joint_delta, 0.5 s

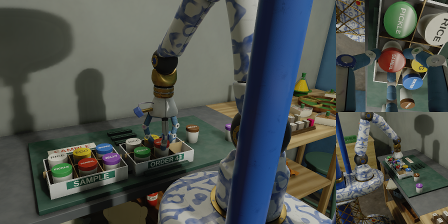R joints -7 11 -1 131 1 38 24, 386 36 92, -1 1 -100, 95 -32 -1, 45, tips 0 -30 147, 26 15 146, -27 15 146. Torso joints 513. Base. Camera -250 398 453, 81 -48 -34, -50 -87 4

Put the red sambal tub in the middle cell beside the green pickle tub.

R500520500508501471499486t500505499i494497498m505497498
